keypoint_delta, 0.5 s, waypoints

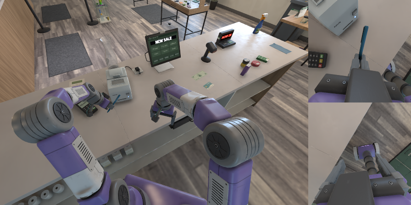R 44 616 381, 0 100 0, 96 0 -28, 94. L -263 666 506, 24 92 32, 81 0 -59, 8. Camera 1821, 0 78 63, 100 0 0

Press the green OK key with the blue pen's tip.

R500500500 L594541530458518434487518437
